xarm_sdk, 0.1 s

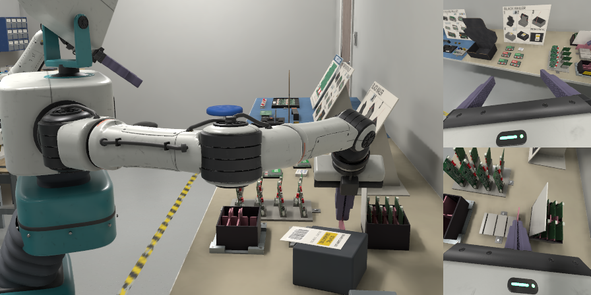R 595 -207 70, 25 53 -81, 91 -42 0, 2. L 264 387 316, 79 -5 -61, -6 -100 0, 128. Base. Camera 16 -1184 474, 30 93 -22, 95 -31 -2
right.set_servo_cartesian([594.9, -207.4, 69.9, -180.0, -35.9, 65.1])
right.set_gripper_position(15)
left.set_servo_cartesian([264.1, 386.7, 316.4, 179.9, -52.1, -3.2])
left.set_gripper_position(850)
base.move(0.0, 0.0, 0.0)

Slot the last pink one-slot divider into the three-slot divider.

right.set_servo_cartesian([594.9, -207.4, 74.9, -180.0, -36.0, 65.1])
right.set_gripper_position(0)
base.move(-0.1, 0.0, 0.0)
